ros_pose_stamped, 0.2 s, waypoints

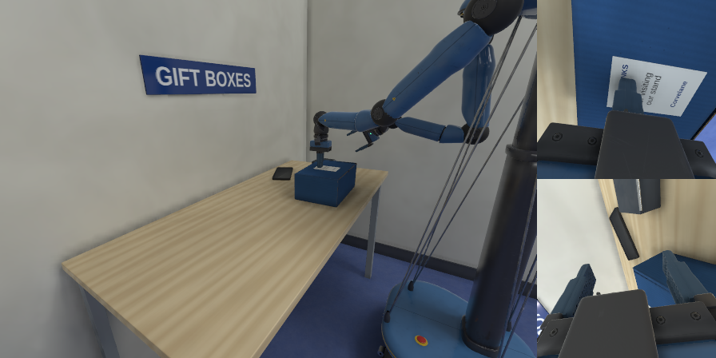R 525 -262 221, 85 -6 -53, -53 4 -85, 90. L 615 -3 143, 0 0 -100, -100 -2 0, 0. Base. Camera 156 1139 471, 53 -79 -31, -83 -55 -4
right_pose: {position: {x: 0.5250, y: -0.2617, z: 0.2211}, orientation: {x: -0.594, y: 0.641, z: -0.355, w: 0.331}}
right_gripper: {position: 0.0899}
left_pose: {position: {x: 0.6145, y: -0.0029, z: 0.1427}, orientation: {x: -0.715, y: 0.700, z: -0.002, w: 0.001}}
left_gripper: {position: 0.0000}
base: {forward: 0.0000, left: 0.0000, turn_left: 0.000}

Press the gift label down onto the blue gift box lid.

right_pose: {position: {x: 0.5251, y: -0.2615, z: 0.2211}, orientation: {x: -0.594, y: 0.641, z: -0.355, w: 0.331}}
left_pose: {position: {x: 0.6067, y: -0.0032, z: 0.1414}, orientation: {x: -0.714, y: 0.700, z: -0.001, w: 0.000}}
